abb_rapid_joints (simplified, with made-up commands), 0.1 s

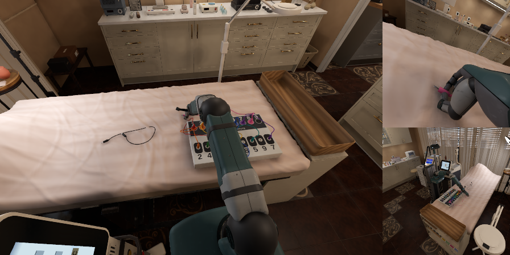R joints 1 69 66 3 30, 802 23 -3, 14 30 -94, 91 -41 0, 0, tips 18 34 106, 19 54 108, 7 44 64. Torso joints 620. Base. Head -12 49. Camera 16 156 798, 64 -14 -75, -21 -98 0
MoveAbsJ [0.6,69.5,66.3,3.2,30.3], v10, fine, tool0;
g_MoveTo 0.3;
Set_thumb [18.1,33.9,106.1];
Set_index [18.9,54.2,108.5];
Set_middle [6.7,44.3,63.6];
Set_torso [619.9];
Set_base [0.0,0.0,0.0];
Set_head [-12.3,48.9];

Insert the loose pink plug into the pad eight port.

MoveAbsJ [0.3,70.2,63.4,7.3,21.4], v200, fine, tool0;
g_MoveTo 0.5;
Set_thumb [19.9,53.7,93.2];
Set_index [24.4,30.7,90.9];
Set_middle [6.7,45.2,62.6];
